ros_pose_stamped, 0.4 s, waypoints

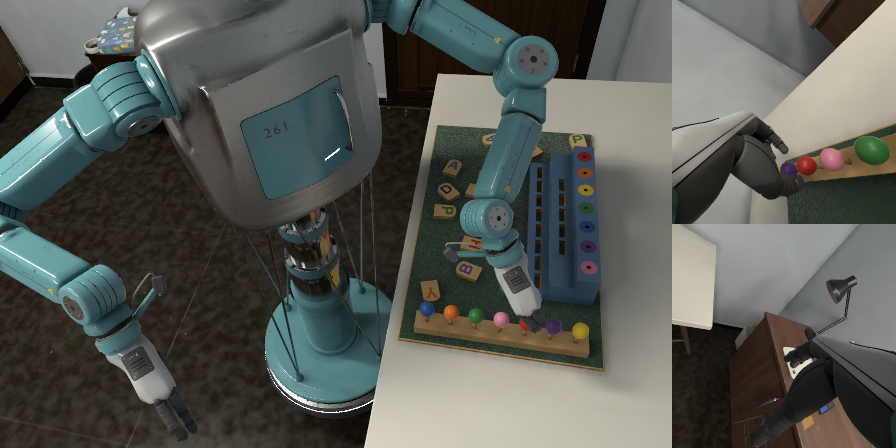R 367 -406 237, 0 0 -100, 100 0 0, 96, tips 15 -12 123, 21 106 124, 4 106 125. L 531 206 114, 9 33 -94, -96 27 0, 23, tips 15 -21 124, 16 -73 125, 6 -44 75. Camera 861 -284 1086, -58 25 -77, 52 84 -12
right_pose: {position: {x: 0.3665, y: -0.4060, z: 0.2368}, orientation: {x: -0.707, y: -0.707, z: 0.000, w: 0.000}}
right_gripper: {position: 0.0960}
right_thumb: {thumb_x: 0.0150, thumb_y: -0.0120, thumb_z: 0.1231}
right_index: {index_x: 0.0212, index_y: 0.1056, index_z: 0.1243}
right_middle: {middle_x: 0.0040, middle_y: 0.1063, middle_z: 0.1253}
left_pose: {position: {x: 0.5312, y: 0.2057, z: 0.1144}, orientation: {x: -0.595, y: 0.785, z: 0.105, w: 0.136}}
left_gripper: {position: 0.0226}
left_thumb: {thumb_x: 0.0153, thumb_y: -0.0206, thumb_z: 0.1239}
left_index: {index_x: 0.0157, index_y: -0.0728, index_z: 0.1248}
left_middle: {middle_x: 0.0062, middle_y: -0.0436, middle_z: 0.0747}

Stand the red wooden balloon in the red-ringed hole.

right_pose: {position: {x: 0.3665, y: -0.4059, z: 0.2368}, orientation: {x: -0.707, y: -0.708, z: 0.000, w: 0.000}}
left_pose: {position: {x: 0.5308, y: 0.2070, z: 0.0843}, orientation: {x: -0.595, y: 0.785, z: 0.105, w: 0.136}}
left_gripper: {position: 0.0228}
left_thumb: {thumb_x: 0.0154, thumb_y: -0.0202, thumb_z: 0.1240}
left_index: {index_x: 0.0156, index_y: -0.0730, index_z: 0.1248}
left_middle: {middle_x: 0.0062, middle_y: -0.0436, middle_z: 0.0748}
